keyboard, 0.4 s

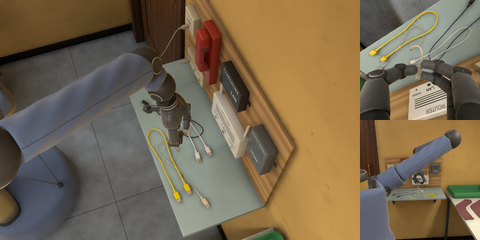R 5 1106 655, 20 98 7, 18 -10 98, 6, tips 0 -17 159, 15 12 160, -15 13 161. Base. Camera 1238, 0 85 53, 100 0 0

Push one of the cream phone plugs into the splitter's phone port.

> a18 f8 w94 q16 l1 x6
